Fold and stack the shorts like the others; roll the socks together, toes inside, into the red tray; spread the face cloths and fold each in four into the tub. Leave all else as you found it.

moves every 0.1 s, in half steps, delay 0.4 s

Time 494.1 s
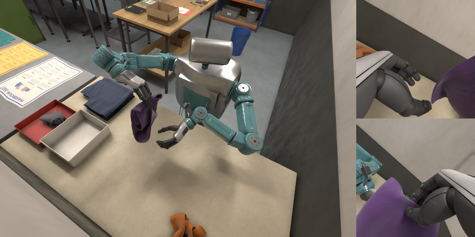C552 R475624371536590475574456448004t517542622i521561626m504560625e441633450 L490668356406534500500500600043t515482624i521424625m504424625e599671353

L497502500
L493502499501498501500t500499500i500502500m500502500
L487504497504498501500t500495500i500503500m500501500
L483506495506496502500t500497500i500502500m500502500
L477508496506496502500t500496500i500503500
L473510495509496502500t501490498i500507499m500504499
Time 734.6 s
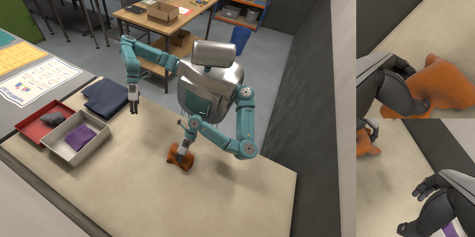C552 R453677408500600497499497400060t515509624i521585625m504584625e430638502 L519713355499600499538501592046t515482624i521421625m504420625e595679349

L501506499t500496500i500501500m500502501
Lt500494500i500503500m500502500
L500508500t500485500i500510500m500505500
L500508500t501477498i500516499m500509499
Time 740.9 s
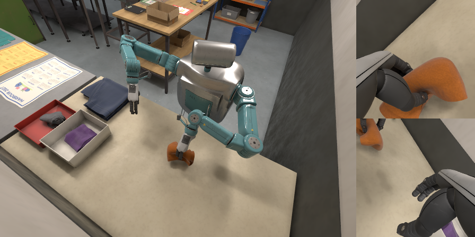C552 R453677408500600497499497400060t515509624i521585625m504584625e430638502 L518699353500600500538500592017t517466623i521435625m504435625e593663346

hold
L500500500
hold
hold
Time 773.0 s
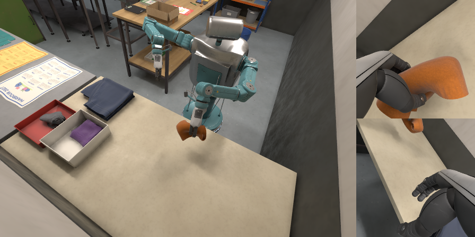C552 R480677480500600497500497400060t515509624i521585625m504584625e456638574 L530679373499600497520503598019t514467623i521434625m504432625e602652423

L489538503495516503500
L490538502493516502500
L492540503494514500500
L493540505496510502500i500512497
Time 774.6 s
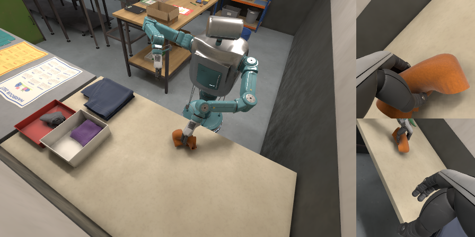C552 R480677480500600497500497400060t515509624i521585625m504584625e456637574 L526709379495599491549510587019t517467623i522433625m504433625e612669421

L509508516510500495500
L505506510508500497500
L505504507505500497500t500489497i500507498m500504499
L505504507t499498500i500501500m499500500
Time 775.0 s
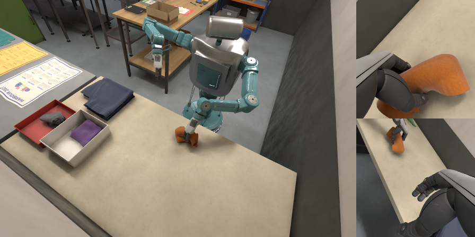C552 R480677480500600497500497400060t515509624i521585625m504584625e456637574 L530711386499600497549503587019t517468623i521434625m504433625e615670421

L505504507t499510501i500492501m500493501
L505504507500500500500t498505500i500497500m500497500
L505504507t498509499i500492500m500493500
L505504507497500500500t499503499i500497500m500498500
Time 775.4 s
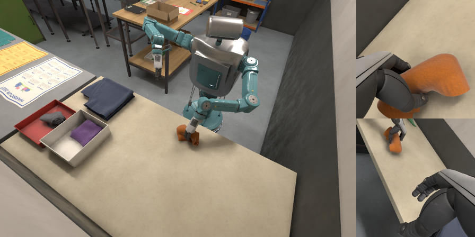C552 R480677480500600497500497400060t515509624i521585625m504584625e456637574 L531712389501600503549497587020t517469624i521435625m504434625e615670421

L505504507t499508499i500492500m500492500
L505502507t499505500
L505502507499500501500t500509500i500489500m500489500e505496497
L503502508t501502500i500492500m500493500
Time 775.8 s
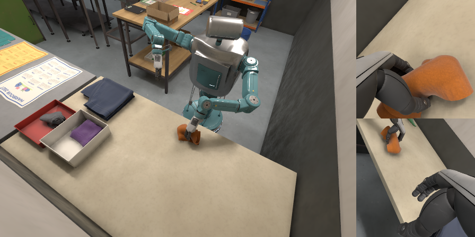C552 R480677480500600497500497400060t515509624i521585625m504584625e456637574 L532712390501600502549497587034t515478625i521429625m504429625e617670421

L503504505t501505501i500488500m501489500
L503504505500500500500t500502501i500492500m501493500
L505504507499500501500t500507500i500488499m501489499
L505504507t500503500i499493499m500493500
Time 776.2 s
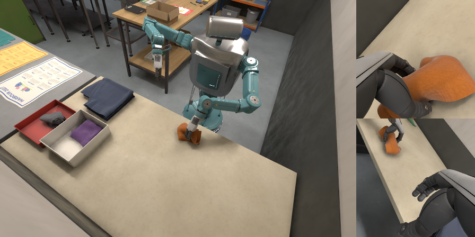C552 R480677480500600497500497400060t515509624i521585625m504584625e456638574 L533712392500600500550499587053t514487624i521419625m504419625e619670420

L503504508t500508500i499490499m500490500
L503504508500500500500t500505500i499494499m500494500
L505504507497500500500t500509500i500490499m500490499
L505504507t500505500i500494500m500494500
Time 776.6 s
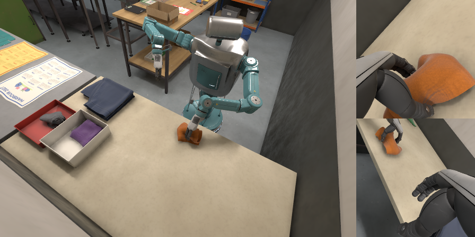C552 R480677480500600497500497400060t515509624i521585625m504584625e456637574 L534713393500600500549501587065t515491625i521410625m505410625e620671420

L505504507t500509500i500491499m500490500
L503504505500500500500t500507500i500494499m500493500
L502502504
Li501500500m500499500
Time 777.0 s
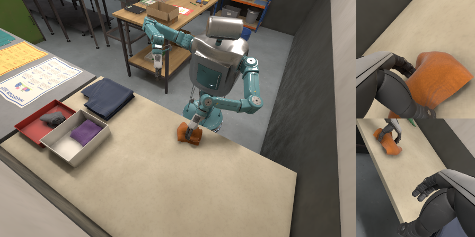C552 R480677480500600497500497400060t515509624i521585625m504584625e456637574 L535713395499600498549502587086t515500625i521398624m504399624e622671420

Li501502501m500501501
Li501504501m499503501
Li500505502m499504501
L500496500i500505502m499505501
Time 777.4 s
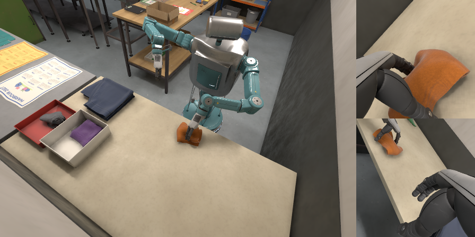C552 R480677480500600497500497400060t515509624i521585625m504584625e456637574 L536713396499600497549503587096t515507624i521391623m504391624e622672420

L500490500i500505502m500505501
L501476499m500505501
L501464499m500503500
L503456497500504500500t500496501m501500500
L505456497500510500500t500492502i500503501m500501500
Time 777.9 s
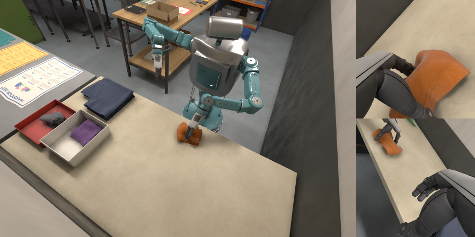C552 R480677480500600497500497400060t515509624i521585625m504584625e456637574 L536712396499600497549503587096t515508624i521396625m504395625e622671420

L516460491500520500500t500498500i500502500m500502500
L527466484501530499500t500497501i500501500m500502500
L537470477503532500500t500503499i500497499e551480497
L540474474503530500500t500499499i500498499m500504500
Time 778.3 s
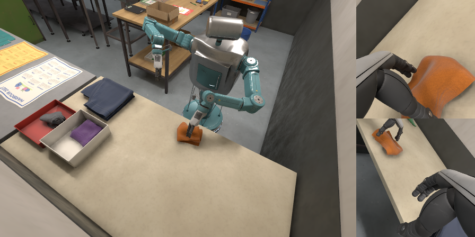C552 R480677480500600497500497400060t515509624i521585625m504584625e456637574 L536705396499600498551503586093t515506625i521398626m504398626e622669420

L542480473501528499500
L545482473501528499500t500498499i500501499m500504500
L545486473501530499500t500499500i500496499m500501500
L542492473503534500500t500493501i500498499m500503500
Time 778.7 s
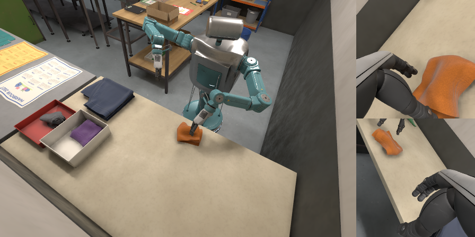C552 R480677480500600497500497400060t515509624i521585625m504584625e456637574 L542698392499600499568502574088t515504625i521402627m504400626e630665419

L538496475500534503500t500498500i500495498m500503500
L534500477499534504500t500497500i500502499m500504500
L533502481498534506500i500502498m500503500
L530502481498534506500t500498500m500503500
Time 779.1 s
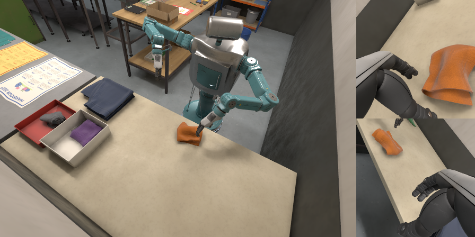C552 R480677480500600497500497400060t515509624i521585625m504584625e456638574 L552694387500600500582500557083t515502624i521404627m504404626e639663419

L530502481498534506500
L529504483499534504500t500498500i500493499
L525504484499532504500t500490500i500499501m500505500
L520504486499526504500t500501500i500501500m500500499
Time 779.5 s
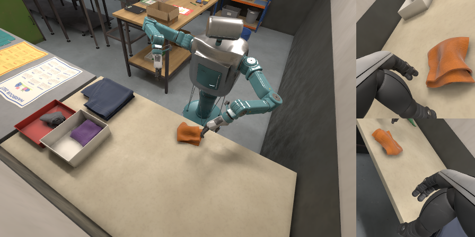C552 R480677480500600497500497400060t515509624i521585625m504584625e456638574 L560694381495600500595504532074t515498625i521409627m504408625e646665421

L514504491497518503500t500497500i500506500m500501500
L508504497499512501500t500504500i500498499
L504502498i500501499
L501500499500502500500t500499500m500501500
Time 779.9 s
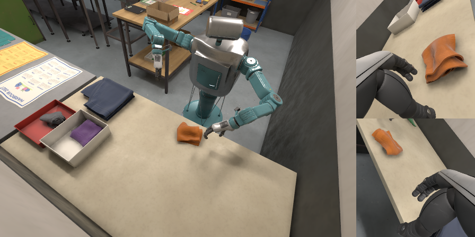C552 R480677480500600497500497400060t515509624i521585625m504584625e456637574 L564695378492600500599508512070t515493625i521405626m504411625e647666421

Lt500490500i500507501m500504500
Lt501482499i500510501m500506499
Lt500503500i500501500m500499500
hold
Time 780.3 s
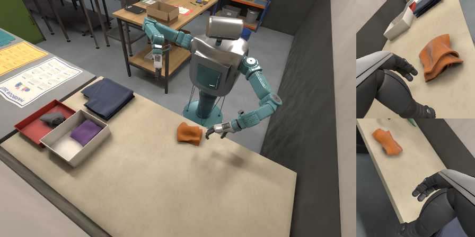C552 R480677480500600497500497400060t515509624i521585625m504584625e456637574 L566695377491600500599509504070t515495625i521408625m504411625e646666421

hold
L497500500
hold
hold
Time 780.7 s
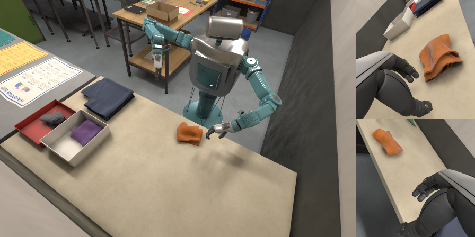C552 R480677480500600497500497400060t515509624i521585625m504584625e456637574 L566695377491600500599509504063t515490625i521412626m504412625e646666421

hold
L497500500
L490500502499502499500
L479502503500504497500t500498500i500503500m500501500e483492495
L470502503500504497500t500500499i500501500
L461502505500506497500t500499500i500502500
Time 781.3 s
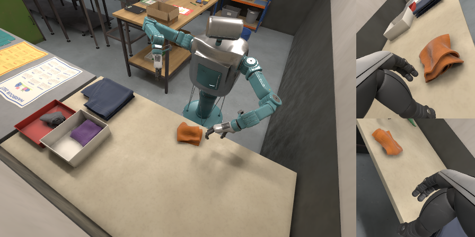C552 R480677480500600497500497400060t515509624i521585625m504584625e456637574 L565695377491600500599509504070t515495625i521411625m504411625e646666421

L458502505500506497500t500493500i500506500m500504500
L456502507500508497500t501500500i501500500m499500500
L456504507500508497500t500501500i500499500m500501500
L455506508499508499500m500499500
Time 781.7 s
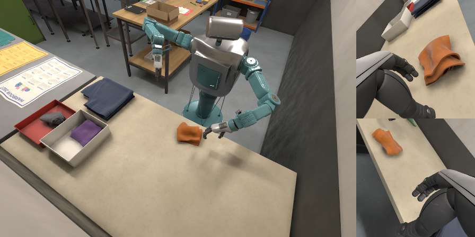C552 R480677480500600497500497400060t515509624i521585625m504584625e456638574 L562696378492600500600508502068t515494625i521412625m504411625e642665420

L455506508499510499500t500501500i500499500
L456506507500510497500
L456508507500510494500
L457512510498508496500
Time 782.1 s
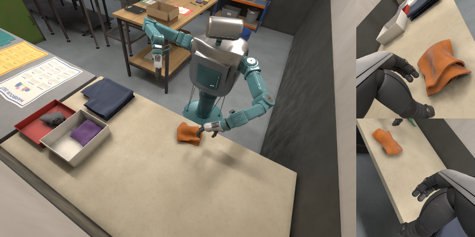C552 R480677480500600497500497400060t515509624i521585625m504584625e456638574 L553696379494600501600506496064t515493625i521414625m504413625e633665419

L458514511499508499500
L464518511499508499500
L467524510500506497500
L476532506500506497500
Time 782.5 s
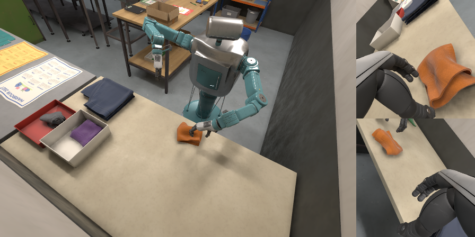C552 R480677480500600497500497400060t515509624i521585625m504584625e456638574 L543698381497600501599503489066t515494625i521413625m504413625e622664419

L487538502
L497540500
L500536500
L500524500
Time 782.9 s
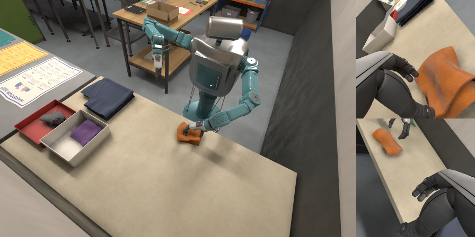C552 R480677480500600497500497400060t515509624i521585625m504584625e456638574 L535702383499600500599501483066t515494625i521413625m504413625e612665421

L500514500
L500506500
hold
hold
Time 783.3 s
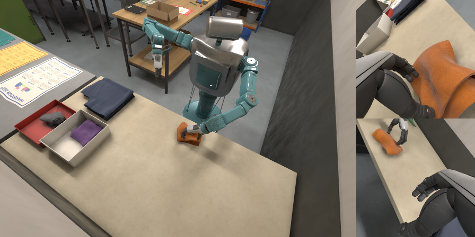C552 R480677480500600497500497400060t515509624i521585625m504584625e456638574 L534710383499600500598501482066t515494625i521413625m504413625e611668421

L500504500
L500506500t499500499
L500508500
L500508500
L500508500
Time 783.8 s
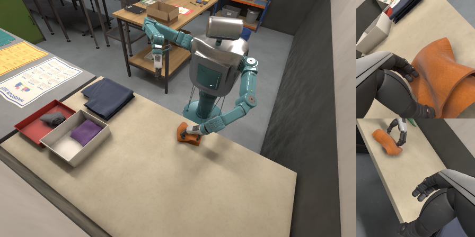C552 R480677480500600497500497400060t515509624i521585625m504584625e456638574 L534711384499600500598501482066t515494625i521413625m504413625e611669421

L500508500
hold
L500508500t499500501
L503508503501504499500
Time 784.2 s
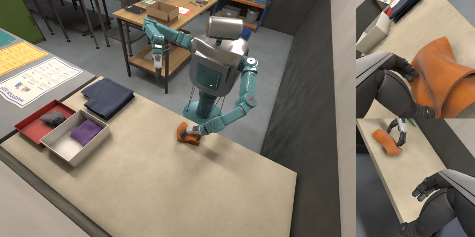C552 R480677480500600497500497400060t515509624i521585625m504584625e456638574 L534712384499600500598501482066t515494624i521413625m504413625e611670422

L506508508501506499500
L508508512501508499500
L509510516501508499500
L511510518501510499500t501501500
L513508522501510499500t502501500
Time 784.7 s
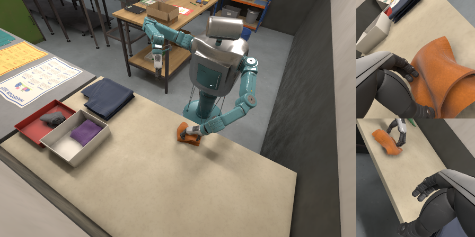C552 R480677480500600497500497400060t515509624i521585625m504584625e456638574 L534712384499600500598501481066t515493624i521413625m504413625e611670422

L513510525501512499500
L513510525501512499500t503500500
L514510523501512499500
L514510526501514499500t503500500
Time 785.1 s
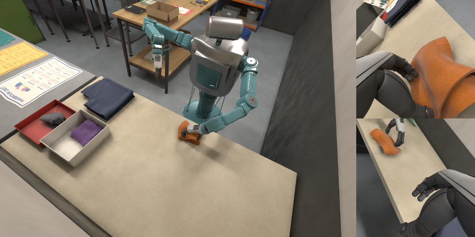C552 R480677480500600497500497400060t515509624i521585625m504584625e456638574 L535713387499600500597501475066t513494625i521412625m504413625e614671421

L516508527501514499500t503500500
L516508527501514499500i501501500
L516510527501514499500
L514510529501514499500
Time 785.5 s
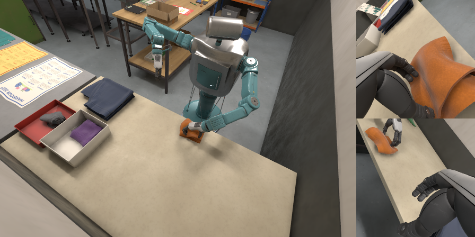C552 R480677480500600497500497400060t515509624i521585625m504584625e456638574 L537713391499600500595501468066t514494624i521412625m504413625e617672421

L514510529501514499500
L516508527501514499500m501500500
L514510526501512499500
L514510526
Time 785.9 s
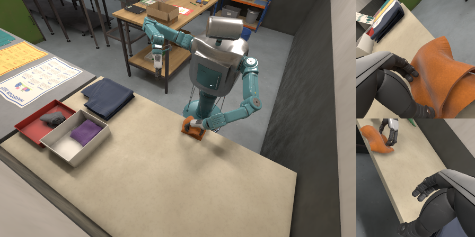C552 R480677480500600497500497400060t515509624i521585625m504584625e456638574 L540713397499600500591501459066t515494624i521413625m504413625e621674421

L514510526m500499500
L514510523
L513510522
L511510521
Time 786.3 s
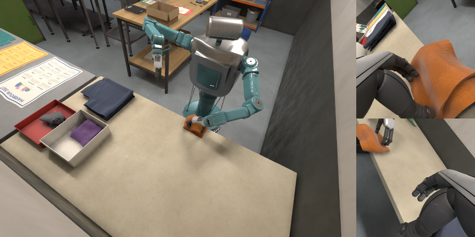C552 R480677480500600497500497400060t515509624i521585625m504584625e456638574 L543713402499600500587501451066t515494624i521413625m504413625e624675421

L510510519
L509510516m500500501
L508510512
Lt502499501i500500501
